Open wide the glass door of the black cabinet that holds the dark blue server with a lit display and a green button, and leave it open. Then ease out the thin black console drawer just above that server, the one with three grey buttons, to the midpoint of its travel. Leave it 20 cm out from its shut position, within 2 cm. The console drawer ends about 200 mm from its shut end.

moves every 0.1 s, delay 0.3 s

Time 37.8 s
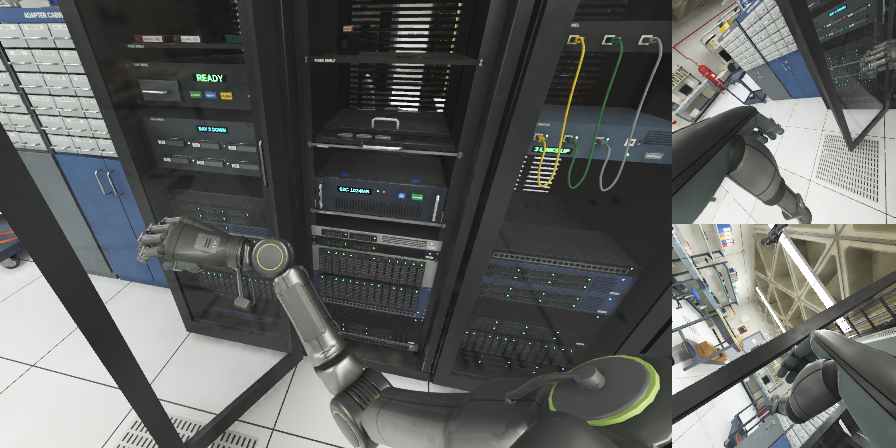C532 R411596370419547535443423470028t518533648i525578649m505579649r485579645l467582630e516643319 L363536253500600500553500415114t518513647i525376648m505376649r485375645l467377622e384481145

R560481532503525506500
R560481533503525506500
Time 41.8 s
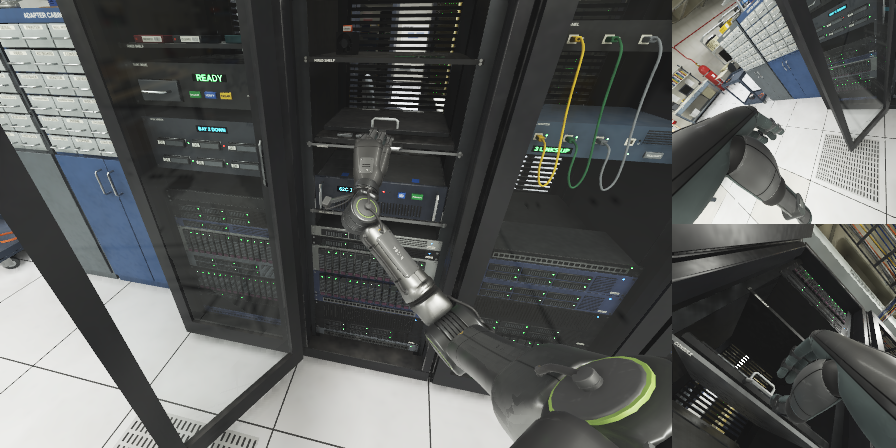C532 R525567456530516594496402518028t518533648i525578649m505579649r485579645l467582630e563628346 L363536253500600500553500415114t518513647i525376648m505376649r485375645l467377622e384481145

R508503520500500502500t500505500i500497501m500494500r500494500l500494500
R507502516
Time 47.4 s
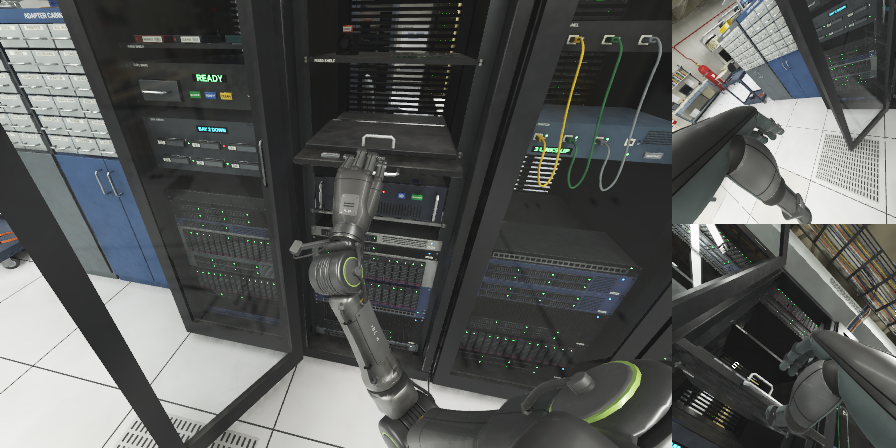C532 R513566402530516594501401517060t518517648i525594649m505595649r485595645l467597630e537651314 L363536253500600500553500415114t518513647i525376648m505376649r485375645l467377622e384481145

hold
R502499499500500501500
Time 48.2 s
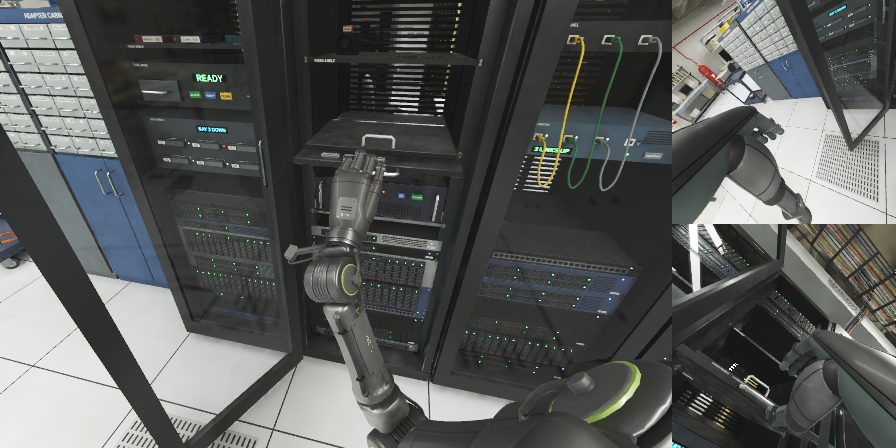C532 R512565398530517594501401517060t518517648i525594649m505595649r485595645l467597630e531653309 L363536253500600500553500415114t518513647i525376648m505376649r485375645l467377622e384481145

hold
hold
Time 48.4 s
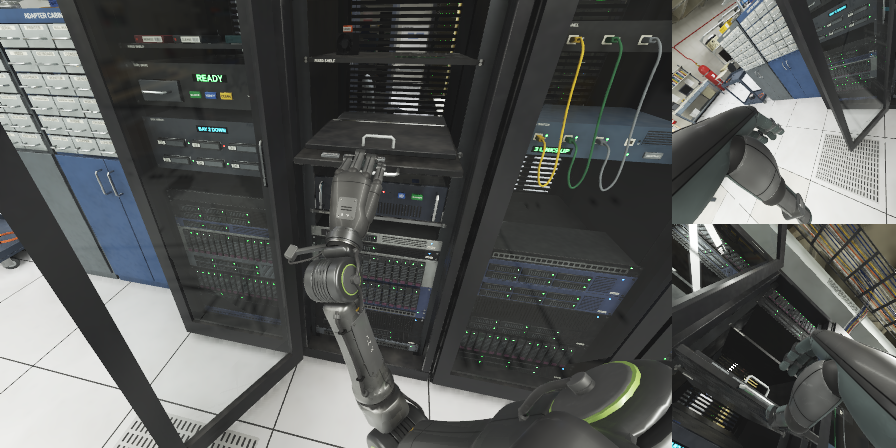C532 R512565398530517594501401517060t518517648i525594649m505595649r485595645l467597630e531653309 L363536253500600500553500415114t518513647i525376648m505376649r485375645l467377622e384481145

done
